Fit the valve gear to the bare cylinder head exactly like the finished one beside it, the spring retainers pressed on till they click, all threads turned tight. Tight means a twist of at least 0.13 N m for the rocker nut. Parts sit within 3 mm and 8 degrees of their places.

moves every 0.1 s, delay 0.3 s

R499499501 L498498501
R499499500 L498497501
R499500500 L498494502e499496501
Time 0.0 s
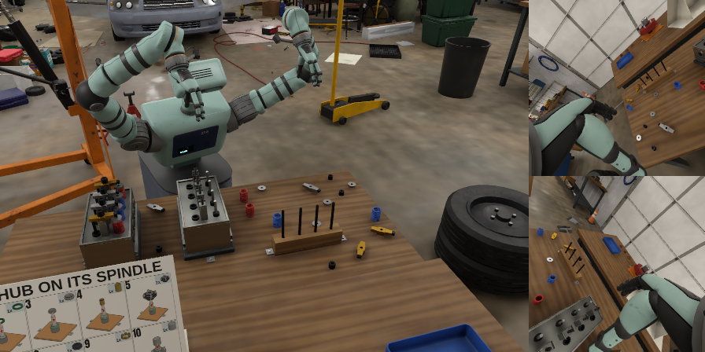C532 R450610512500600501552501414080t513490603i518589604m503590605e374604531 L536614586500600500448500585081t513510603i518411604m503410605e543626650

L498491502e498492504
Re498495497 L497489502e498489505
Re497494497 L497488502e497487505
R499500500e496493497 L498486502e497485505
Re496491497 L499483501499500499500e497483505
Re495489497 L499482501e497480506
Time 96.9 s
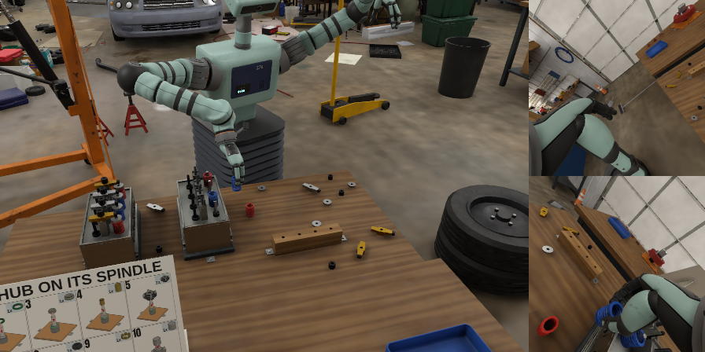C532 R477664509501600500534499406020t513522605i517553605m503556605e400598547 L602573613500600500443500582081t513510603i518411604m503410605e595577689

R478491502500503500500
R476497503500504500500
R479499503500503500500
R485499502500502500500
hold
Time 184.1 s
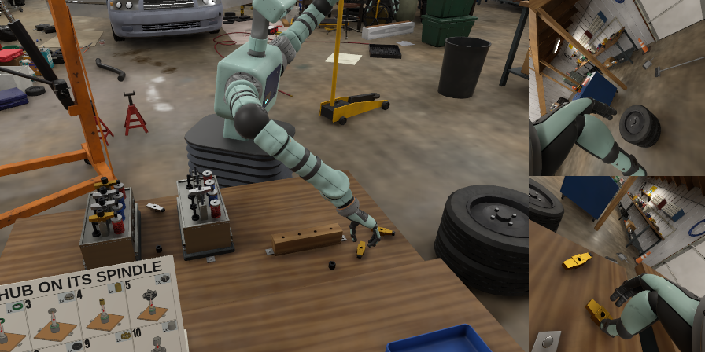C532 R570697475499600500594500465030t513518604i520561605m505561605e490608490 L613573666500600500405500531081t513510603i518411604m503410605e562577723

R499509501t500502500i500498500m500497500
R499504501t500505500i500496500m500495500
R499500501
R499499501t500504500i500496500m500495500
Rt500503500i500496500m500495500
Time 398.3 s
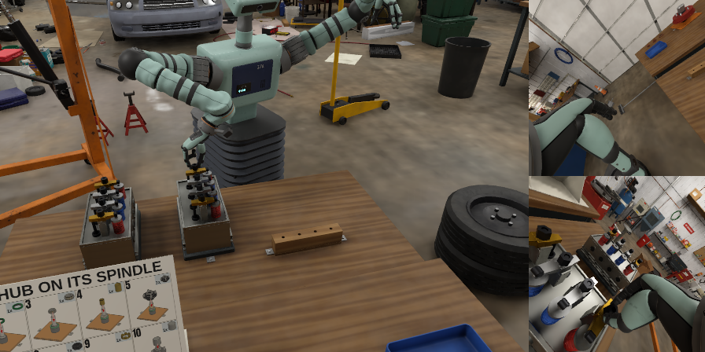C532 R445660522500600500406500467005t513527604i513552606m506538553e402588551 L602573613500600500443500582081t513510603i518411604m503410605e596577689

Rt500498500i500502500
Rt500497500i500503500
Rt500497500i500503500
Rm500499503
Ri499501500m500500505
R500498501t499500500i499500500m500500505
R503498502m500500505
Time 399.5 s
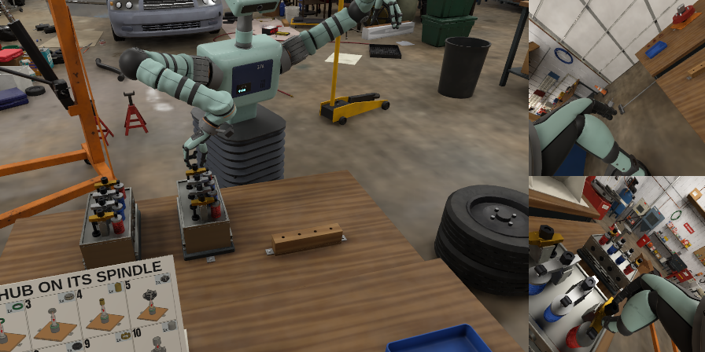C532 R446660522500600500406500467012t513522605i512559606m506537560e403588550 L602573613500600500443500582081t513510603i518411604m503410605e596577689

R486498489i500498500
R499499478
R511499482i500501500
R519500494t507506500
R513500510t504505499
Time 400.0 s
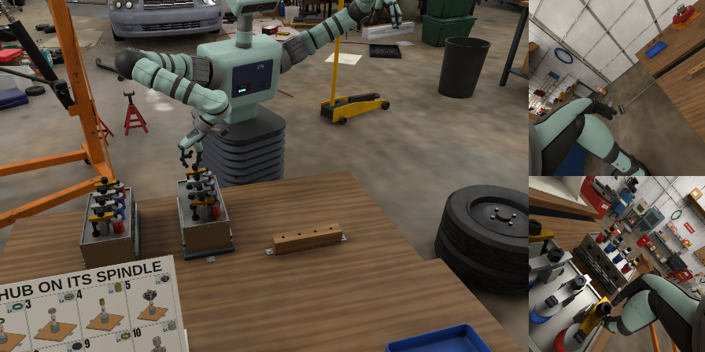C532 R442660523500600500406500467012t511521605i513556605m506537562e399588552 L602573613500600500443500582081t513510603i518411604m503410605e596577689

R499498524t501501500
R487497521
R480498509i499495499
R486499491
R500499477i500499500
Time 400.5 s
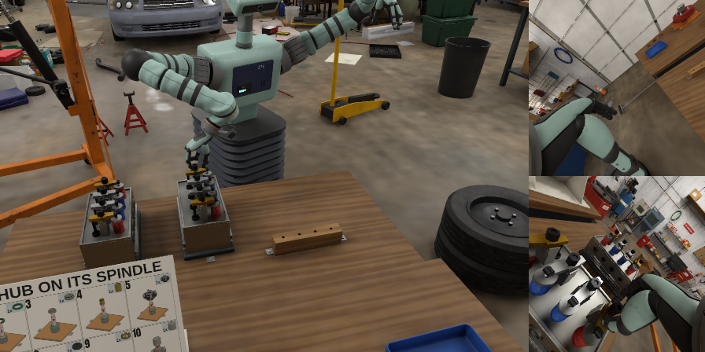C532 R447660522500600500406500467013t513523604i513561606m506537562e403588550 L603574612500600500443500582081t513510603i518411604m503410605e596577689

R512499481
R519500493t506505499
R513500510t504505499
R499498524t501502500
R486497522
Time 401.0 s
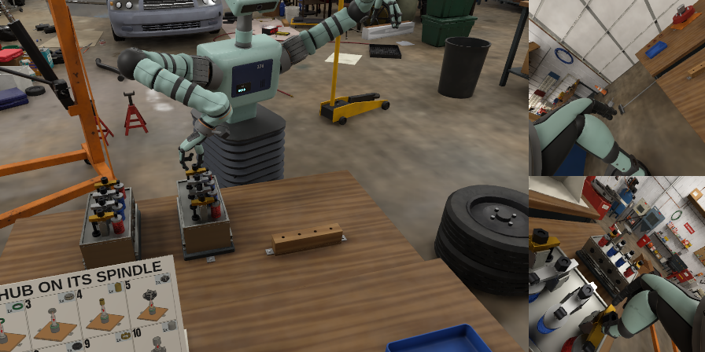C532 R444660519500600500406500467015t510519605i513557605m506537562e402589550 L602573613500600500443500582081t513510603i518411604m503410605e596577689

R479498509i499495499
R487498491t500499500i500497500
R500499477i500499500
R512500480
R520500493t507505500
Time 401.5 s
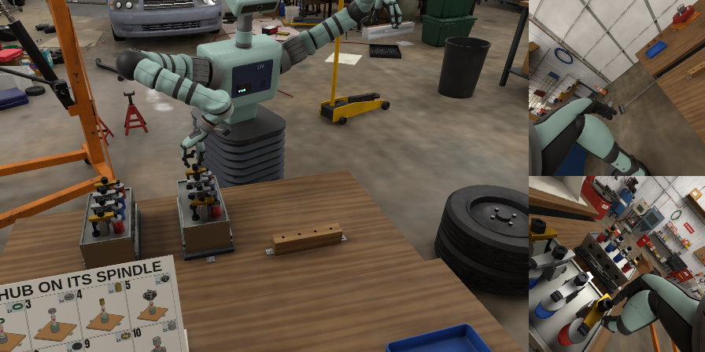C532 R442660525500600500406500467011t513523605i513557605m506537562e399589552 L602573613500600500443501582081t513510603i518411604m503410605e596577689

R513499511t504505499
R499498524t501502500
R486498521
R479498509t499500500
R486498491
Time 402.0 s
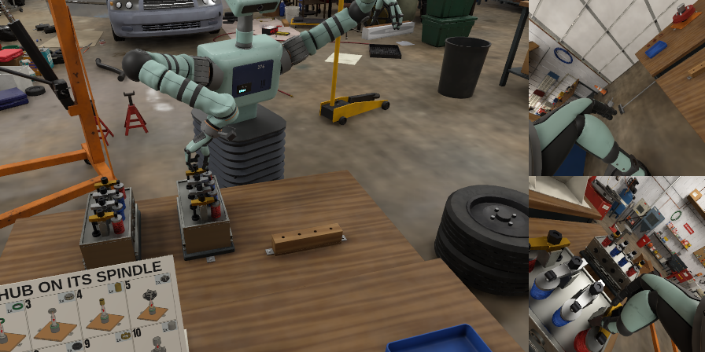C532 R448660520499600500406500467012t513522605i513556605m506537562e405588549 L603574612500600500443500582081t513510603i518411604m503410605e596577688

R500499477
R513499481
R520500493t508505500
R513500510
R499498524t501501500
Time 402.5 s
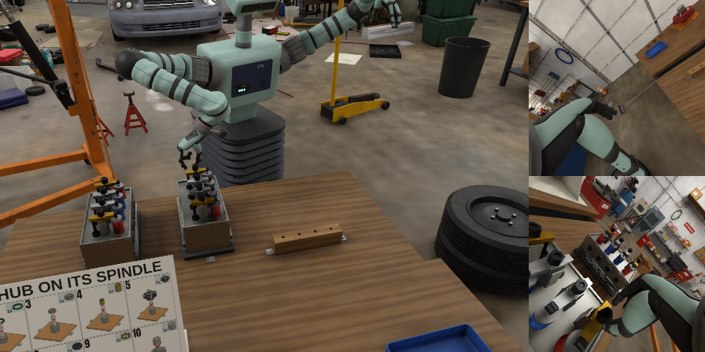C532 R442660521500600500406500467016t506518604i513557605m506537562e400589551 L602573613500600499443501582081t513510603i518411604m503410605e596577689

R486497521
R479498509i499494499
R486498492
R500499477i500499500
R513500480
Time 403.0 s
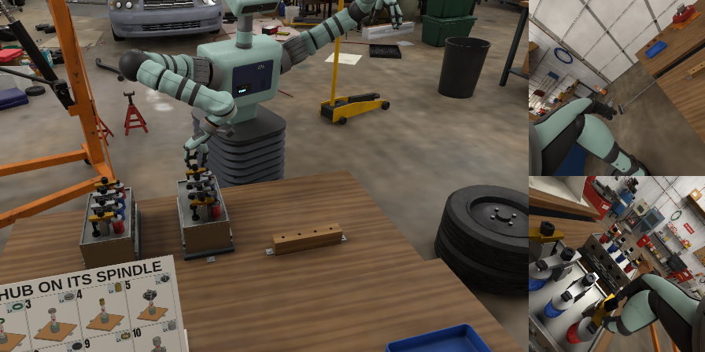C532 R445660524500600500406500467013t513522605i513559606m506537562e401589551 L602574612500600500443500582081t513510603i518411604m503410605e596577689

R520500493t507505500
R512499511
R498498524t501502500
R487497521
R480498509t499500500
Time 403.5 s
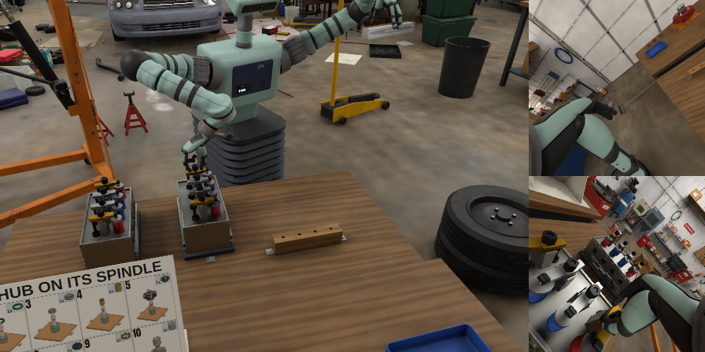C532 R447661518499600500406500467013t512521605i513556605m506537562e404589549 L603574612500600500443500582081t513510603i518411604m503410605e596577688

R486498491
R500499477
R512500481
R519500494t507505500
R513499511
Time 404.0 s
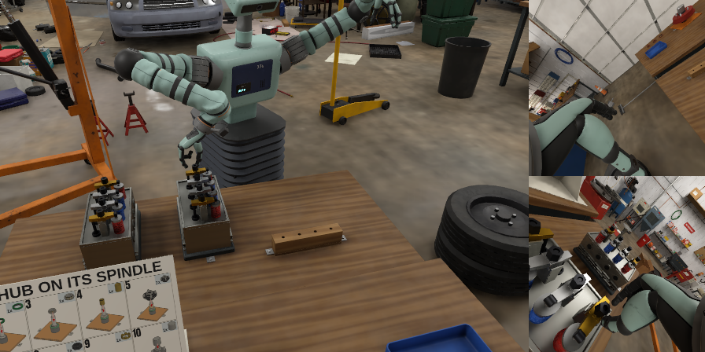C532 R441660523500600500406500467012t512522605i513557606m506537562e399589552 L602573613500600499443501582081t513510603i518411604m503410605e596577689

R499498524
R486498521
R479498508
R487498491t500500499
R500499477e509498496
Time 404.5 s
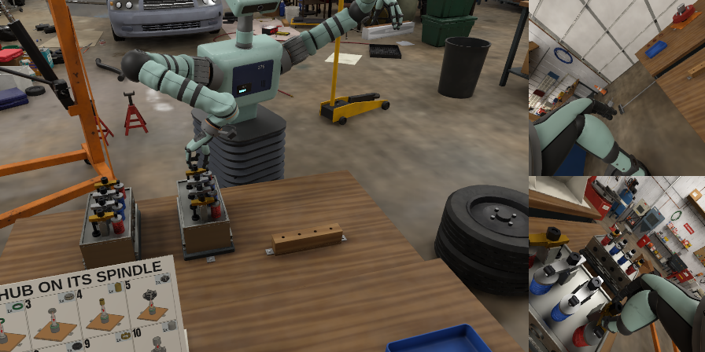C532 R447661522500600500406500467014t513522605i513561606m506537562e403589550 L603574612500600500443500582081t513510603i518411604m503410605e596577689

R512500481t501501500
R520500494
R513499510
R498498524
R486497521
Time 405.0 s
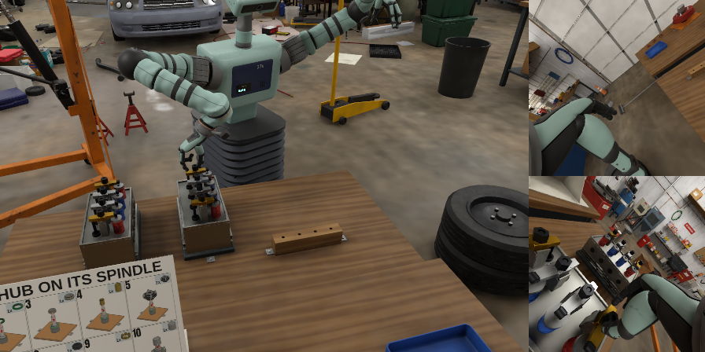C532 R444660519500600500406500467015t510519604i513556606m506537562e402588550 L602573613500600500443500582081t513510603i518411604m503410605e596577688

R480497508
R486498491
R500500478
R513500481
R520500493
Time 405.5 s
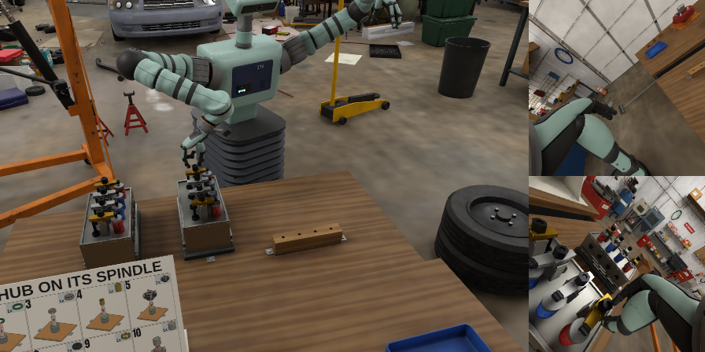C532 R442660525500600500406500467011t513523605i513557606m506537562e399588552 L602573613500600500443501582081t513510603i518411604m503410605e596577689

R513500510t504504499
R498498524t501501500
R486497521
R479498509
R483498500
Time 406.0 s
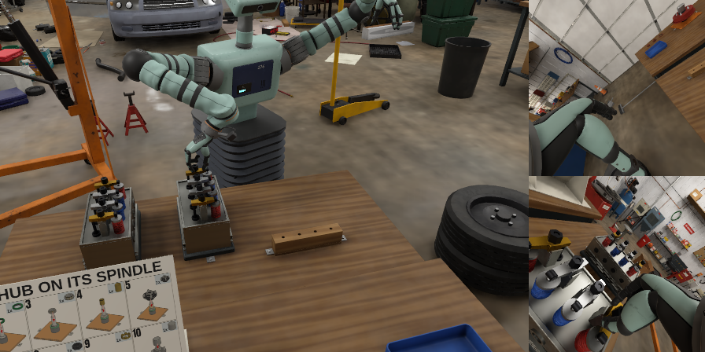C532 R448661520499600500406499467011t513522605i513556606m506537562e405588549 L603574612500600500443500582081t513510603i518411604m503410605e596577688

R493499498
hold
hold
R500498498
R503498488
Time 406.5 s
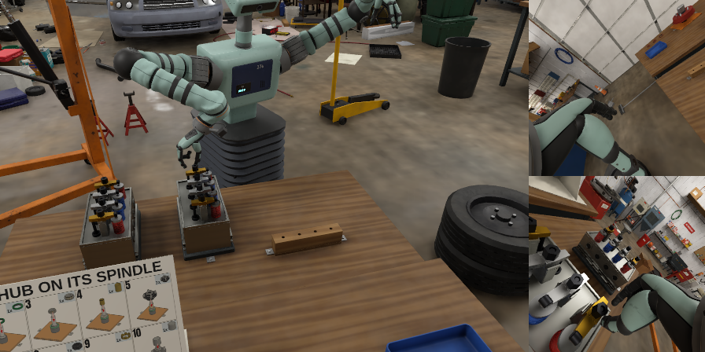C532 R441661524500600500406500467011t513522605i513556606m506537562e398589553 L602573613500600500443500582081t513510603i518411604m503410605e596577689

R509499480
R516499486
R518499500t508506499
R508499516t503503499
R494498525t500501500
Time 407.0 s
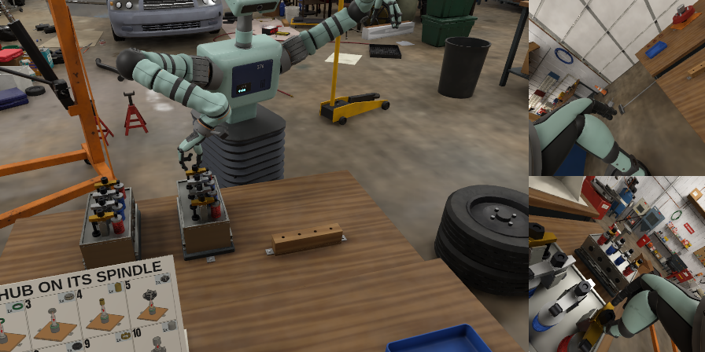C532 R443661520500600500406500467017t507517605i513556606m506537562e401589551 L602573613500600499443501582081t513510603i518411604m503410605e596577689

R483498517t499500500
R480498502
R491498485
R505499476
R516500485
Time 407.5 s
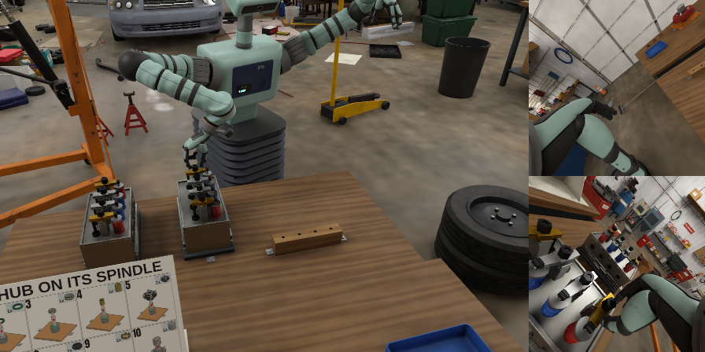C532 R444661525500600500406500466012t513522605i513558606m506537562e401589551 L602573612500600500443500582081t513510603i518411604m503410605e596577689

R519500500t507506500
R508499516
R493498525t501501500
R482498517
R480498502t499500500
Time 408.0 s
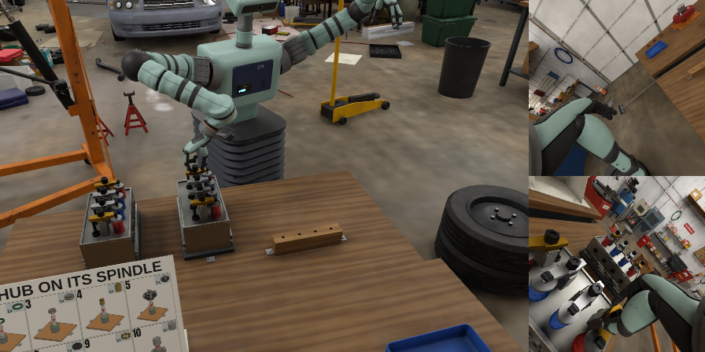C532 R447661519500600500406500467012t512521605i513556606m506537562e405589549 L603574612500600500443500582081t513510603i518411604m503410605e596577688

R492498485
R506499476
R516500485
R519500500t508506500
R508499517t503503500
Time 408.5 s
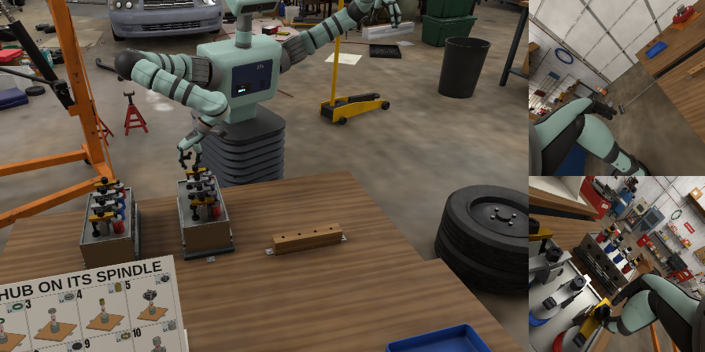C532 R441661522500600500406500467013t509521605i513556606m506537562e399589552 L602573613500600499443501582081t513510603i518411604m503410605e596577689

R493498526t501501500
R482497517
R480497501
R492499485
R506500476
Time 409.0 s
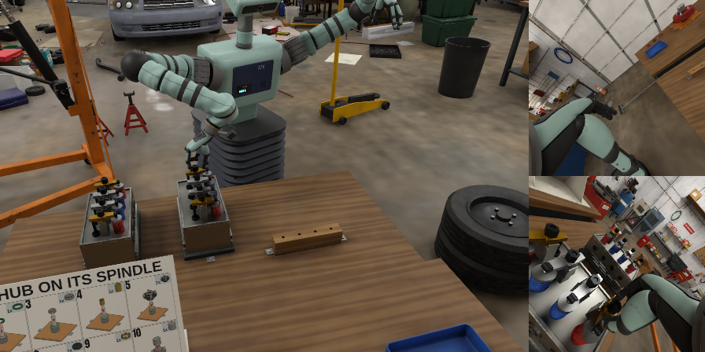C532 R446661523500600500406500466014t513522605i513561606m506537562e403589550 L602574612500600500443500582081t513510603i518411604m503410605e596577689

R516500485
R518500500t507506499e517495493
R507499516t502503499
R495497526t500501500
R489497517
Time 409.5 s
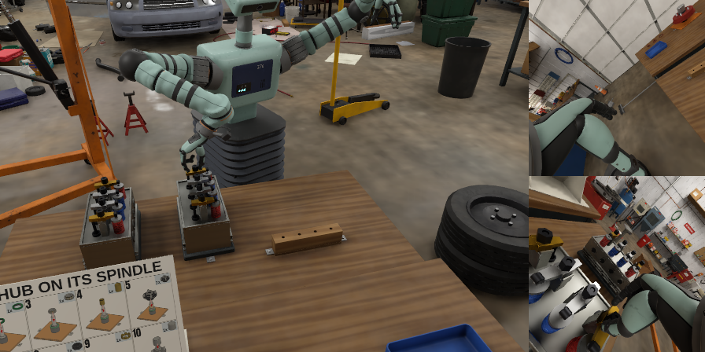C532 R445661518500600500406500467014t511520605i513556606m506537562e403589549 L603574613500600500443500582081t513510603i518411604m503410605e596577688

R489498504i499494499
R494499498
Ri500499500
hold
hold
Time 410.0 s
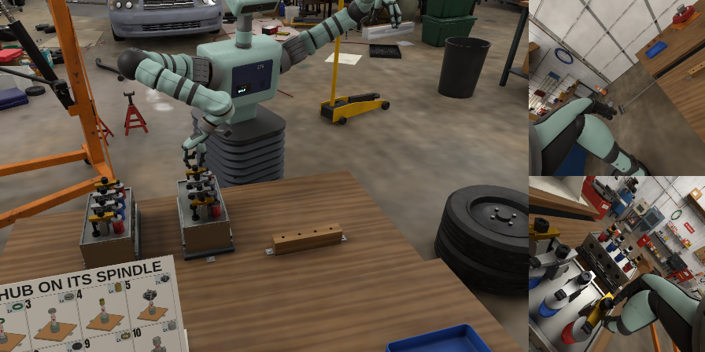C532 R444661525500600500406500467011t513522605i513557606m506537562e401588551 L602573613500600499443501582081t513510603i518411604m503410605e596577689

hold
hold
hold
hold
hold
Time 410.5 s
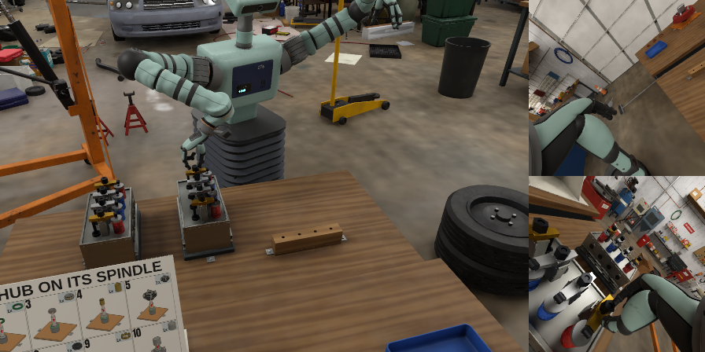C532 R444661524500600500406500467011t513522605i513556606m506537562e401588551 L602574612500600500443500582081t513510603i518411604m503410605e596577689

R494497500
R491496499
R497497489
R506498479
R515499486
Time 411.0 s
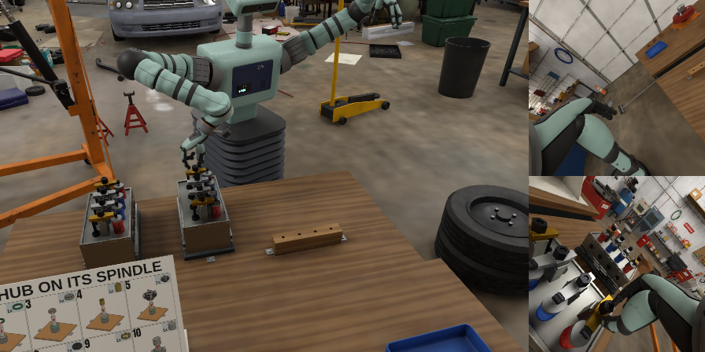C532 R443661524500600500406500467011t513522605i513556606m506537562e400588552 L602574612500600500443500582081t513510603i518411604m503410605e596577689

R518499500t507507499
R508499516t502502499
R494498525
R483498518i499500499
R480497504i498495498
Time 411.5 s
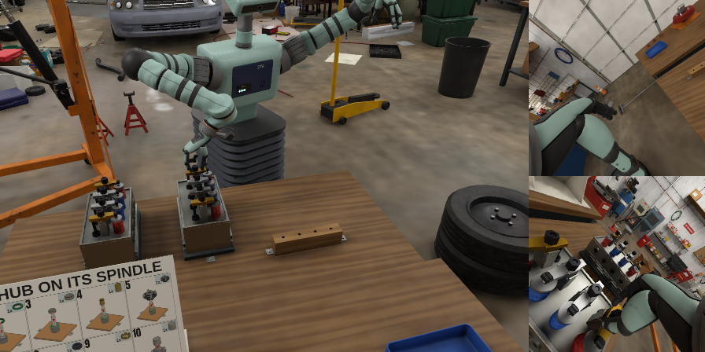C532 R447661519500600500406500467012t512522605i513556606m506537562e405588549 L603574612500600500443500582081t513510603i518411604m503410605e596577688

R490498487i499498499
R505499477
R517500484i500500501
R520500498t510505501
R508500515
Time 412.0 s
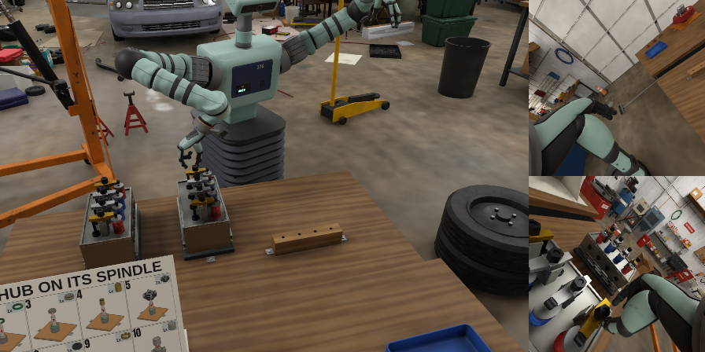C532 R442660522500600500406500467013t510520604i512556605m506537562e400588552 L602573614500600499443501582081t513510603i518411604m503410605e596577689

R493498525t500501500
R482497518
R478498507i498496499
R490497488i500498499
R505499477
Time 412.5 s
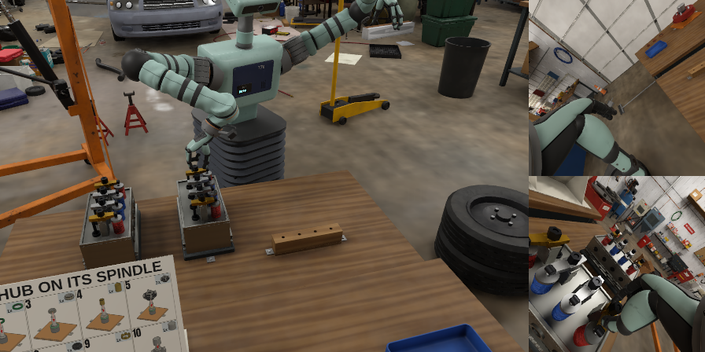C532 R447661522500600499406500466013t513523605i515560606m506537562e403588550 L603574611500600500443500582081t513510603i518411604m503410605e596577689

R517500484t503502500
R521500497t511504501
R509500515t505503500
R493498526t501501500
R481497518
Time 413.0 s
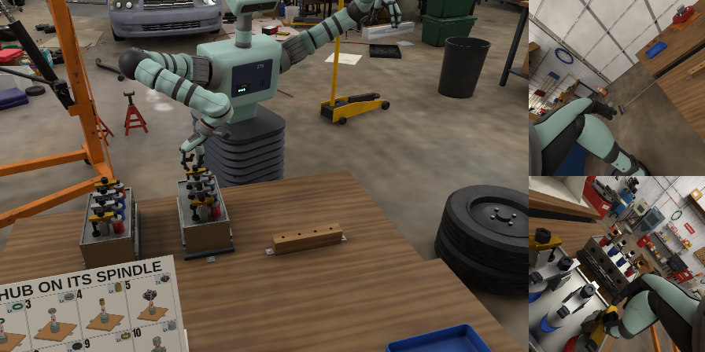C532 R445660519500600500406500467014t509520604i513556605m506537562e404589550 L602573613500600499443500582081t513510603i518411604m503410605e596577688

R478498506i497494499
R491497487
R506499476
R517500484
R520500498t511504500
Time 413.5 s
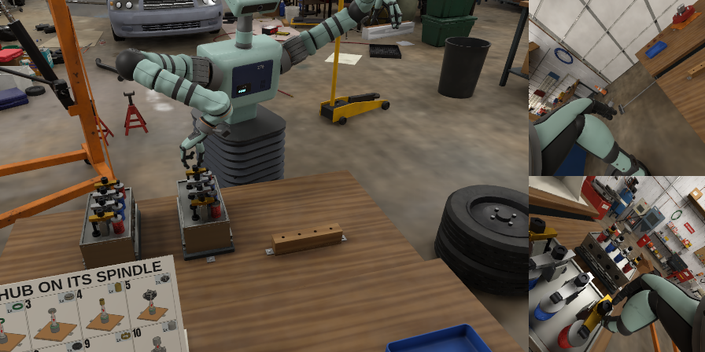C532 R442661524500600500406500466011t513523605i513557605m506537562e399589552 L602573613500600499443501582081t513510603i518411604m503410605e596577689

R508500515t504502500
R494498525t501501500
R487497518
R487498509t499500500i498495499
R494497501i499497500
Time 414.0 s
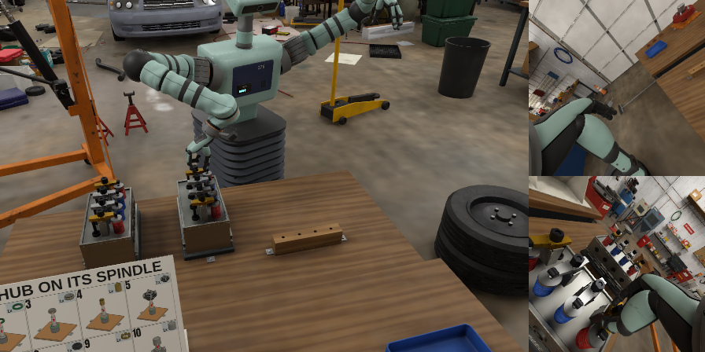C532 R448661520499600500406499467012t513522604i513557605m506537562e405588549 L603574612500600500443500582081t513510603i518411604m503410605e596577688

Ri500499500
hold
hold
hold
hold
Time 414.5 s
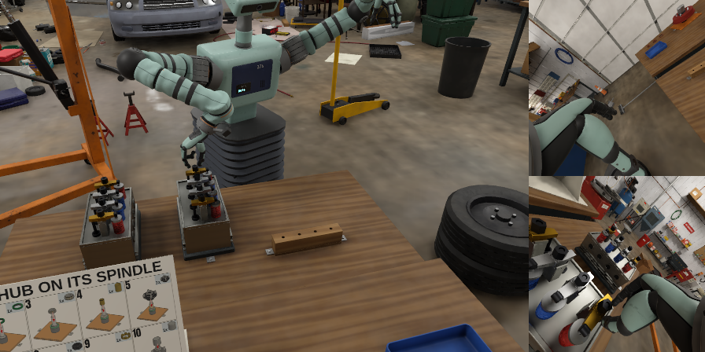C532 R444661524500600500406500467011t513522605i513556605m506537562e401589551 L602573613500600499443501582081t513510603i518411604m503410605e596577689

R498497503
hold
hold
hold
hold
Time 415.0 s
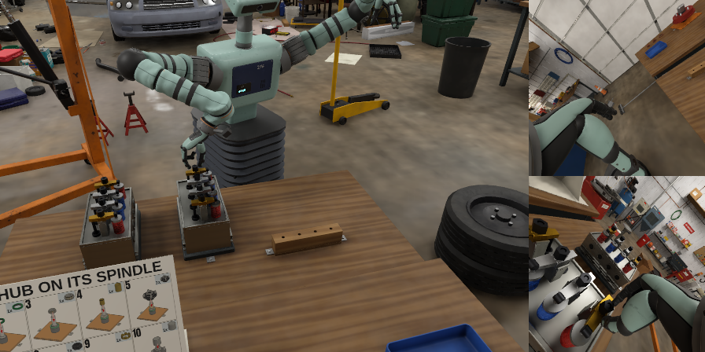C532 R444661524500600500406500467011t513522605i513556605m506537562e401589551 L602573613500600500443500582081t513510603i518411604m503410605e596577689

hold
hold
hold
hold
R500499500
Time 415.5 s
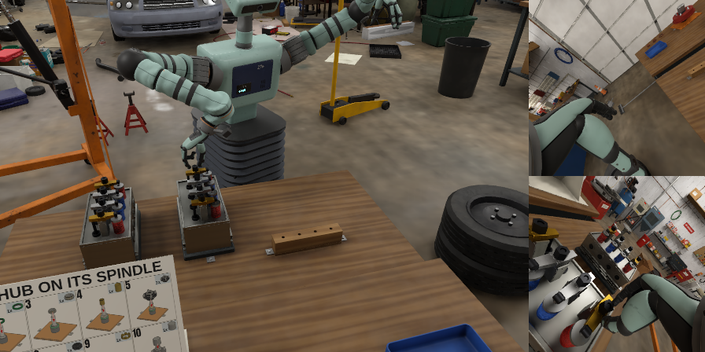C532 R444661524500600500406500467011t513522605i513556605m506537562e401589551 L602574612500600500443500582081t513510603i518411604m503410605e596577689

hold
hold
hold
R501499496i500501500
R503500491
R502500493500503500500
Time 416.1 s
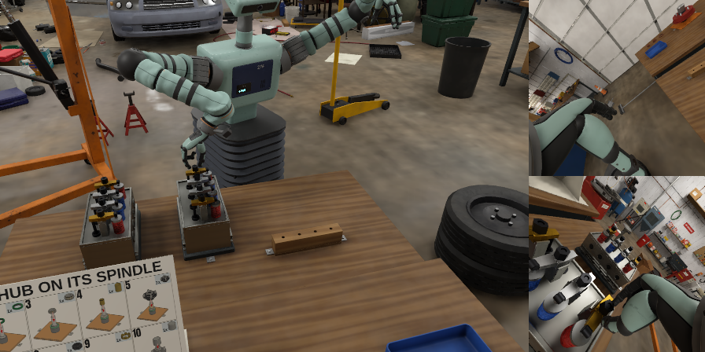C532 R444661524500600500406500467011t513522605i513556605m506537562e401589551 L602574613500600500443500582081t513510603i518411604m503410605e596577689

R500499498500506500500
hold
hold
hold
Rt500505500i500495500
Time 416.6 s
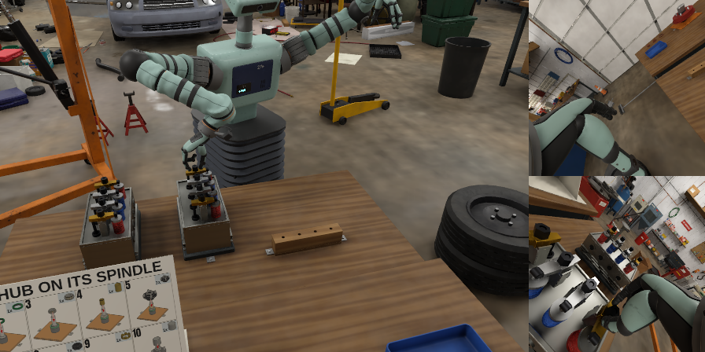C532 R445661521500600500404500471011t513522605i513557605m506537562e403589550 L602574612500600500443500582081t513510603i518411604m503410605e596577689

hold
R500499501t500505500i500495500
Rt500501500i501495500
Rt500505499i501495499
Rt501512496i502487495m500500498
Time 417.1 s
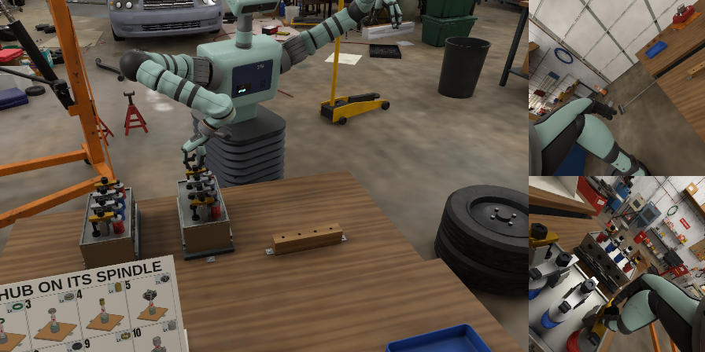C532 R445661521500600500404500472007t513525605i513554605m506537562e403589550 L602573613500600500443500582081t513510603i518411604m503410605e596577689

Rt502519493i503481492m500500497
Rt502520492i503481491
Rt502520492i504481492m500500497
hold
Ri502480492m500500497
Rt503519492i495488494
Rt503517493i495495497m500500497
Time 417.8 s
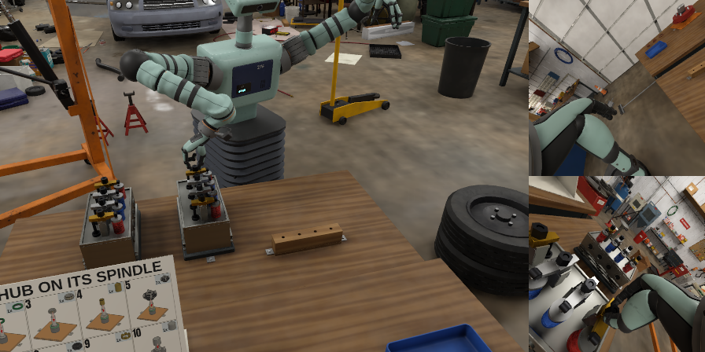C532 R445661521500600500404500472004t513528604i514551605m506537559e403589550 L602573613500600500443500582081t513510603i518411604m503410605e596577689

R495498502500505499500t503516494i497497499
R494498503500512499500i500496499m500500498
R494498504500517500500t505516494m500501498
R494498504500519500500t506517494i501496498
R495499503500519500500
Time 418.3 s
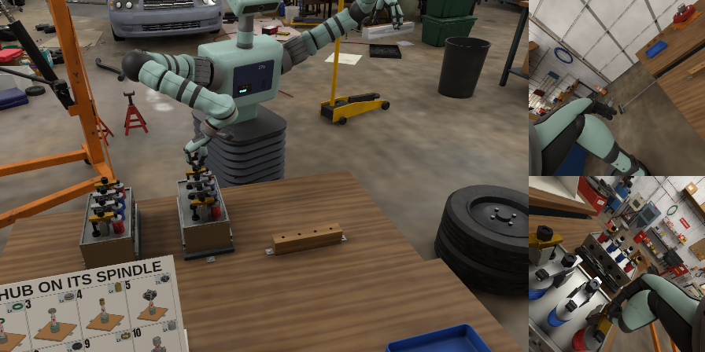C532 R446661520500600500403500474000t510533602i516536600m506537555e404589549 L603574612500600500443500582081t513510603i518411604m503410605e596577689

R495499503501519500500
R495499502500518500500t505518493
R495500501500518500500i500500501
R495500500501519500500
R495500500500519500500t507518493
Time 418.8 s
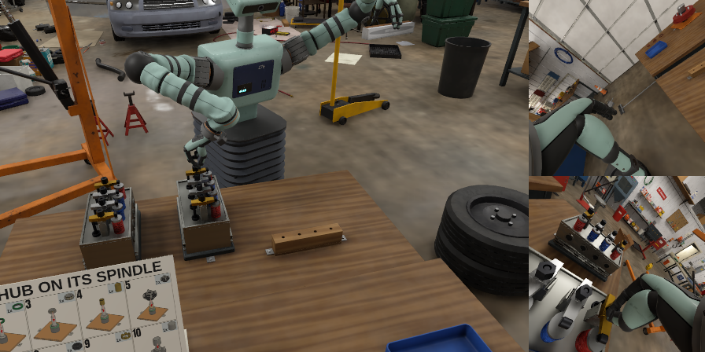C532 R446661521500600500400500508000t509532603i517531598m506538553e407590547 L603574613500600500443500582081t513510603i518411604m503410605e596577689

R495500500500518500500
R495500500500518500500i500499500
R495500501500515500500t508518493
hold
R495500500500502500500
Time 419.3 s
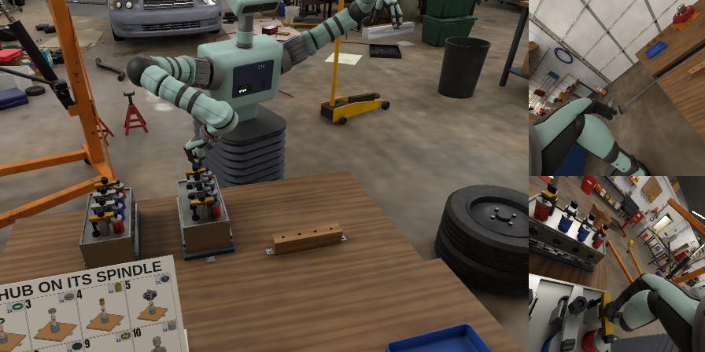C532 R446661521500600500409500541000t507534603i517530598m506538553e408592546 L603574613500600500443500582081t513510603i518411604m503410605e596577689

hold
hold
R497499500
hold
Rt508517494
hold
